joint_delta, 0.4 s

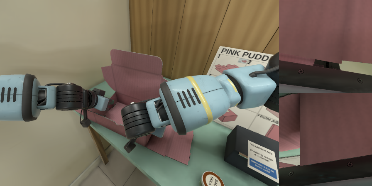R joints 137 11 -111 110 67 -92 130, 516 -59 22, 53 -30 -79, 48 88 -1, 23. L joints 138 42 -118 109 50 -37 65, 630 133 43, 65 -36 -67, 48 88 0, 2. Torso joints 314. Base. Head 0 38. Camera 229 0 407, 79 0 -61, 0 -100 0

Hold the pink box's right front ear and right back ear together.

R498497498496498498503491 L494502503499489506504498 B500500500
